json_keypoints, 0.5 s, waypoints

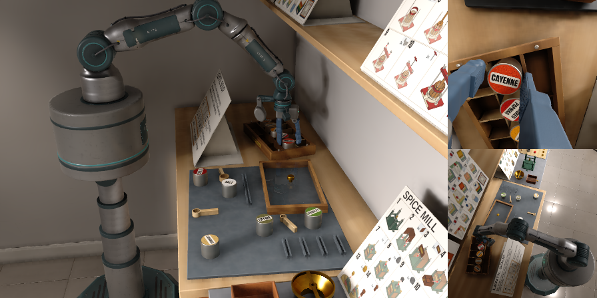R 699 -19 59, -1 0 -100, -95 31 1, 57. Base. Camera 323 -1680 847, 8 90 -43, 99 -10 -4
{"arm": {"points": [699.8, -19.1, 179.1, 735.1, -30.8, 58.8, 662.2, -7.1, 59.5]}, "base": [0.0, 0.0, 0.000]}

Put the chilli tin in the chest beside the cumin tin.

{"arm": {"points": [656.7, -113.7, 207.6, 696.5, -108.8, 87.3, 615.5, -118.9, 87.9]}}
